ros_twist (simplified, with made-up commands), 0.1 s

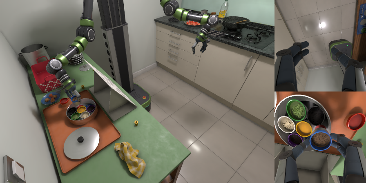R 427 -651 969, 0 0 -100, -94 -35 0, 50, tips 0 -34 145, 12 33 147, -12 34 146. L 630 358 1026, 0 0 -100, -31 -95 0, 60, tips 0 39 145, 12 -38 147, -12 -38 147. Base. Camera 1251 -693 1627, -62 41 -67, 60 80 -6

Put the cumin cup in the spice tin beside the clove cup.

right_twist: {linear: {x: 0.054, y: 0.104, z: 0.002}, angular: {x: 0.00, y: -0.04, z: 0.66}}
right_gripper: {position: 0.035}
right_thumb: {thumb_x: 0.000, thumb_y: 0.000, thumb_z: 0.000}
right_index: {index_x: 0.000, index_y: 0.000, index_z: 0.000}
right_middle: {middle_x: 0.000, middle_y: 0.000, middle_z: 0.000}
left_twist: {linear: {x: 0.000, y: 0.000, z: 0.000}, angular: {x: 0.00, y: 0.00, z: 0.00}}
left_gripper: {position: 0.060}
left_thumb: {thumb_x: 0.000, thumb_y: 0.000, thumb_z: 0.000}
left_index: {index_x: 0.000, index_y: 0.000, index_z: 0.000}
left_middle: {middle_x: 0.000, middle_y: 0.000, middle_z: 0.000}
cmd_vel: {linear: {x: 0.000, y: 0.000}, angular: {z: 0.00}}
